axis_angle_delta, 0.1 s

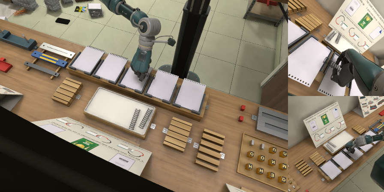R 452 -107 99, -10 0 -100, 100 1 -10, 7, tips 18 31 107, 18 61 108, 6 44 69, -10 41 61, -21 40 55. Base. Camera 935 83 817, -46 -18 -87, -38 93 1

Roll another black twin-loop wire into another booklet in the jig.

position: -4.8 1.5 -0.8; rotation: -0.14 -0.84 -0.53 1.0; gripper: 0.4; thumb: 0.0 0.1 -0.1; index: 0.0 -0.3 -0.1; middle: 0.0 0.0 0.0; ring: 0.0 0.0 0.0; little: 0.0 0.0 0.0
